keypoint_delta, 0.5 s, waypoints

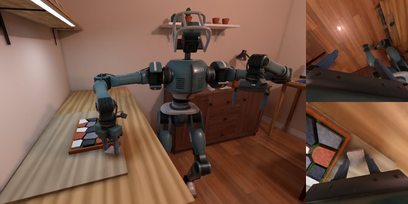R -188 426 539, 0 100 1, 90 0 -44, 49. L 467 277 683, 0 100 1, -90 0 43, 110. Base. Camera 462, 0 36 93, 100 1 0

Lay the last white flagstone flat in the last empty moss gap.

R500492500509501496491501504 L500500500 B500500500
